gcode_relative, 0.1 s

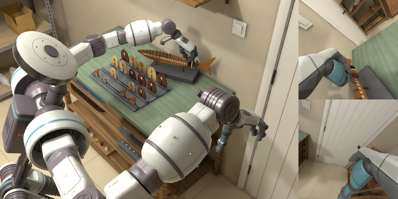R 616 -560 516, 0 0 -100, 100 0 0, 119, tips 21 -14 152, 30 130 154, 6 130 155. L 982 388 158, 26 15 -95, -61 79 -4, 3, tips 22 -44 153, 30 -68 155, 5 -67 155. Base. Camera 57 -1144 1360, 29 70 -65, 91 -41 -3

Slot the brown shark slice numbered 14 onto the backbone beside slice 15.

T2 G91 G1 X0.1 Y0.0 Z1.2 A0.0 B0.0 C0.0 S4.1
T2 M100 (middle) 0.0 -1.4 -0.6
